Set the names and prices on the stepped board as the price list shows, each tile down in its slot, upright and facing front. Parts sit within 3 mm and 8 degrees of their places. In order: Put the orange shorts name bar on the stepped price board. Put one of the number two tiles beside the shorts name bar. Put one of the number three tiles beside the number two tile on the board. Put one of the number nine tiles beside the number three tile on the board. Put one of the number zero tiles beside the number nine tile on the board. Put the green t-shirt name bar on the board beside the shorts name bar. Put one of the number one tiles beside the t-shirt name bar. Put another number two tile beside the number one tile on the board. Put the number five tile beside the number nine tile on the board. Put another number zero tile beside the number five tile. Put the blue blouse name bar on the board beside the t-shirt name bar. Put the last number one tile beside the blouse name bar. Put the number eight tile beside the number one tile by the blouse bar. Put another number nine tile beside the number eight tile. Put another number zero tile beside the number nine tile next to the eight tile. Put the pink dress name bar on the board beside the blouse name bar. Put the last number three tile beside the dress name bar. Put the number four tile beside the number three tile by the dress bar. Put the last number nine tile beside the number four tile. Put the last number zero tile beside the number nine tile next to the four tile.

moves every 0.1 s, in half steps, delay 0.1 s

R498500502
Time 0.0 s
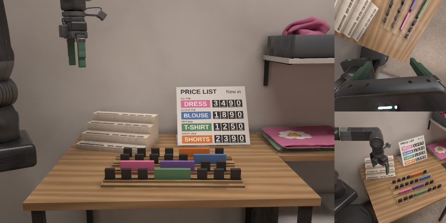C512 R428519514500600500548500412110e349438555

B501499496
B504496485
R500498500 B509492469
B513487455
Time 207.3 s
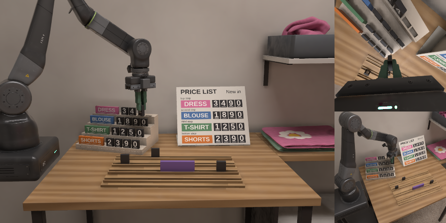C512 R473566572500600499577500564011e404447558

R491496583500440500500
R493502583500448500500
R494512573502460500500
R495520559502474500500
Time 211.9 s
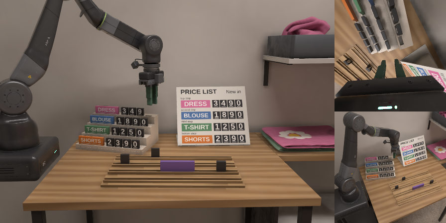C512 R485563579500600500558500582024e411451562

R549506432500568498500
R547508432500568498500
R547510434500568500500
R547512434500568500500
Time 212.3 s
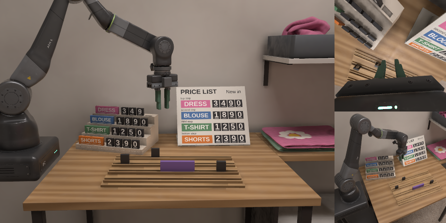C512 R496564564500600500590500543024e419454557

R547514434498566500500
R545514432498566500500
R547514434500568498500
R547516434500568498500
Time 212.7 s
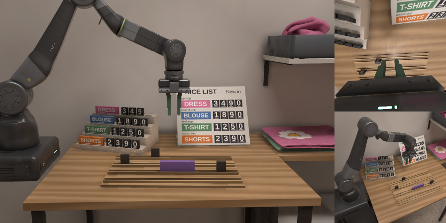C512 R506568550499600500600501493024e428459552

R547518434500568500500
R547520436500568500500
R547520436500568498500
R545520436500566498500
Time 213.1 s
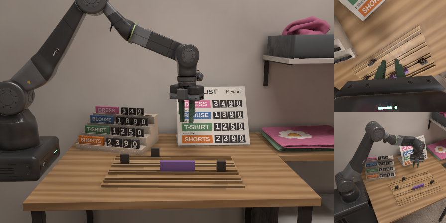C512 R517572536500600500583501445024e437466545

R545522436500566500500
R545524436500568500500
R545526436500568500500
R543528438500564500500
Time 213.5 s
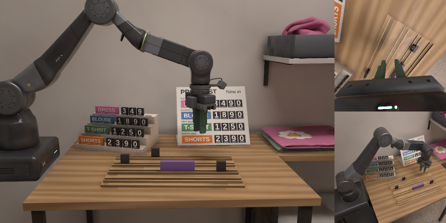C512 R527577522500600500546501411024e446476539

R543532440498558498500
R541536442498546498500
R538542447500532498500
R529542460500520500500
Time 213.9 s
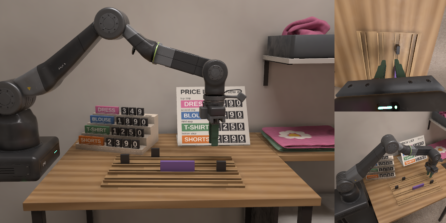C512 R537584508500600500505500400024e455488532

R516538477
R505524492
R500510500
R498500502500500498500
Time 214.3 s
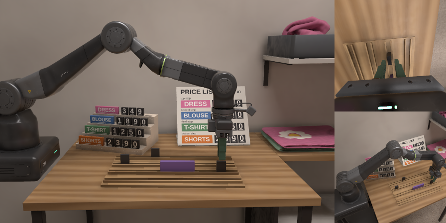C512 R541592502499600500496500400024e460497528

hold
hold
R498516500
R498534502
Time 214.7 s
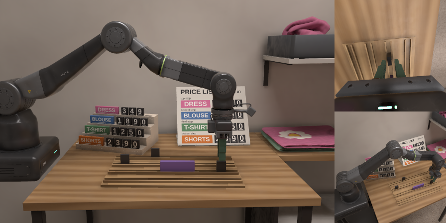C512 R541593502500600500496500400024e460497528

R498534502
R498522502500500500476
hold
hold
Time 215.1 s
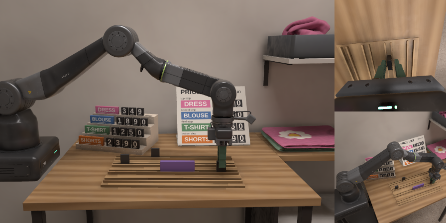C512 R541599503500600500496500400024e461500528

R498498500
hold
hold
R498496500
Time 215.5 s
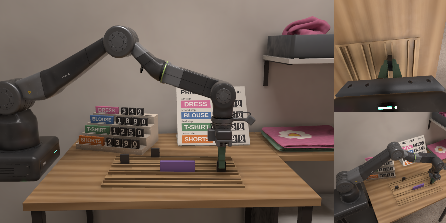C512 R541600503500600500496500400011e461500528

R498480502
R496460504500498500500
R485444517500490500500
R475440534500478500500
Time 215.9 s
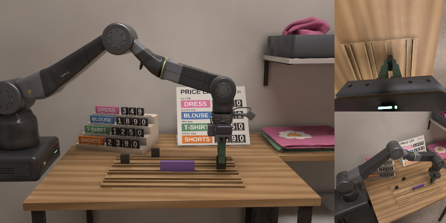C512 R541596503500600500496500400011e460498528

R466442553500462500500
R459454562500450500500
R455462566500440500500
R453466566500434500500
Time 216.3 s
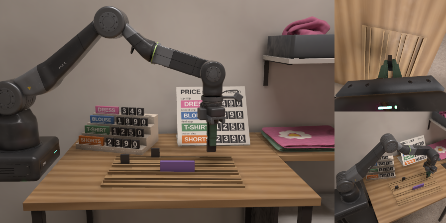C512 R533583515500600500528500404011e453485534

R453468568500432500500
R453470568500434500500
R453472568500434500500
R454474570500432502500
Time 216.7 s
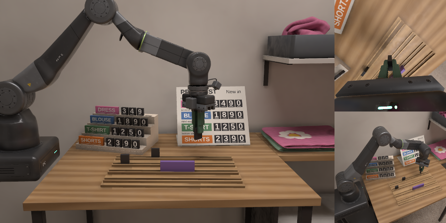C512 R524577529501600500571500429011e444474542

R454474570500432500500
R454476570500432500500
R451478568500432500500
R452480570500432500500
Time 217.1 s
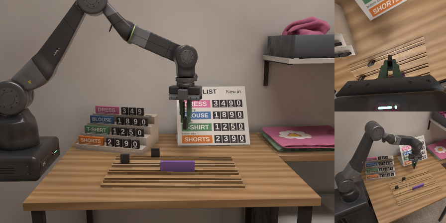C512 R514572544500600500596500474011e436465549

R452480570500434500500
R452482570500434500500
R452482570500432502500
R452484570500432502500
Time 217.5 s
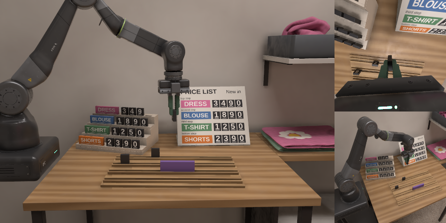C512 R504568560501600500597500524011e427459555

R452486570500432500500
R452488570500432500500
R452490570500432500500
R452492570502434500500
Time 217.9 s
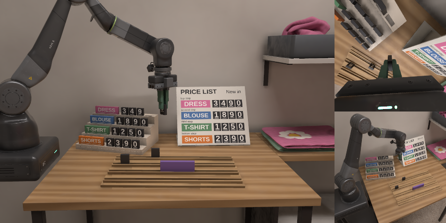C512 R494565575500600499573500569011e419455561

R452496570502440500500
R451502568500448500500
R457512562500460500500
R466520549500474500500
